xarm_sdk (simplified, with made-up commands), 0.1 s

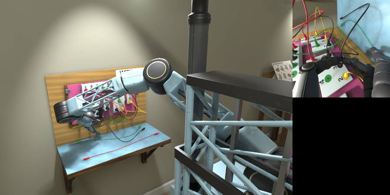R -163 855 906, 74 52 -43, -50 0 -87, 4, tips 0 -16 159, 30 93 176, 0 11 162, -30 94 177. Base. Camera -479 -199 1342, 49 82 -29, 86 -52 -1
arm.set_servo_cartesian([-163.0, 855.2, 905.9, -116.2, 14.9, -62.1])
arm.set_gripper_position(20)
arm.move_thumb(0.0, -16.3, 159.3)
arm.move_index(30.3, 93.5, 176.5)
arm.move_middle(0.0, 10.7, 161.8)
arm.move_ring(-30.3, 93.7, 176.9)
base.move(0.0, 0.0, 0.0)

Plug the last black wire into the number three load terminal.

arm.set_servo_cartesian([-168.9, 868.6, 909.2, -117.1, 12.9, -64.8])
arm.set_gripper_position(0)
arm.move_thumb(0.0, -7.0, 154.0)
arm.move_index(30.3, 94.5, 176.4)
arm.move_middle(0.0, -4.0, 153.4)
arm.move_ring(-30.3, 94.7, 176.0)
base.move(-0.1, 0.0, 0.0)
